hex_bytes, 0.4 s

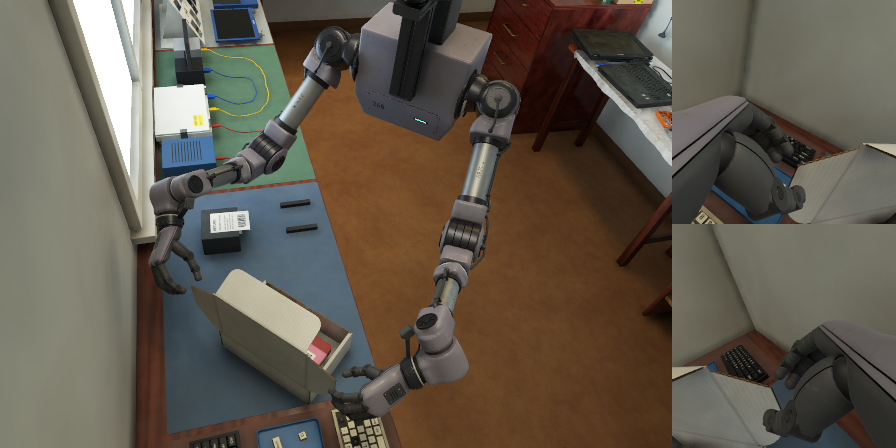R -273 1001 680, 62 61 -49, -59 -5 -80, 32, tips 15 22 125, 23 70 125, 5 68 126, -13 70 122, -33 71 109. L 84 1001 443, -70 61 37, 50 6 86, 35, tips 15 -21 124, 23 -71 125, 5 -71 125, -13 -71 121, -33 -70 109. Base. Camera 1989, 5 75 66, 100 -7 0

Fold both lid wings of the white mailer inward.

81E7EB90181F7FE822D1280184C8017EC7B18008007A080180F7A28008117B180082480E9047E080A7DEC248017BA8017F884F80080085280080783D800811849801800800800
